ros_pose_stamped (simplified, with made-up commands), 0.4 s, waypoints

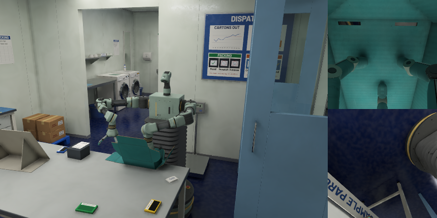R 403 -329 812, 0 0 -100, -43 91 0, 142, tips 0 -109 127, 94 54 130, -96 55 129. L 558 45 818, -1 0 -100, 85 52 -1, 55, tips 0 36 146, 31 -18 147, -31 -18 146. Base. Camera 1994 648 1619, -91 -31 -26, -33 94 1
right_pose: {position: {x: 0.4029, y: -0.3291, z: 0.8116}, orientation: {x: 0.218, y: -0.976, z: 0.001, w: 0.001}}
right_gripper: {position: 0.1421}
right_thumb: {thumb_x: 0.0000, thumb_y: -0.1088, thumb_z: 0.1271}
right_index: {index_x: 0.0942, index_y: 0.0542, index_z: 0.1296}
right_middle: {middle_x: -0.0956, middle_y: 0.0555, middle_z: 0.1286}
left_pose: {position: {x: 0.5575, y: 0.0452, z: 0.8175}, orientation: {x: -0.488, y: -0.873, z: 0.002, w: 0.002}}
left_gripper: {position: 0.0554}
left_thumb: {thumb_x: 0.0000, thumb_y: 0.0359, thumb_z: 0.1462}
left_index: {index_x: 0.0306, index_y: -0.0179, index_z: 0.1466}
left_middle: {middle_x: -0.0309, middle_y: -0.0179, middle_z: 0.1465}
base: {forward: 0.0000, left: 0.0000, turn_left: 0.000}

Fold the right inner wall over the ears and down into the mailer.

right_pose: {position: {x: 0.4236, y: -0.3290, z: 0.7647}, orientation: {x: 0.182, y: -0.983, z: -0.001, w: 0.002}}
right_thumb: {thumb_x: 0.0000, thumb_y: -0.1092, thumb_z: 0.1268}
right_index: {index_x: 0.0957, index_y: 0.0547, index_z: 0.1285}
right_middle: {middle_x: -0.0957, middle_y: 0.0557, middle_z: 0.1281}
left_pose: {position: {x: 0.5569, y: 0.0452, z: 0.8070}, orientation: {x: -0.488, y: -0.873, z: -0.002, w: 0.002}}
left_gripper: {position: 0.0675}
left_thumb: {thumb_x: 0.0000, thumb_y: 0.0360, thumb_z: 0.1469}
left_index: {index_x: 0.0366, index_y: -0.0209, index_z: 0.1476}
left_middle: {middle_x: -0.0428, middle_y: -0.0209, middle_z: 0.1486}
base: {forward: -0.0001, left: 0.0000, turn_left: 0.000}
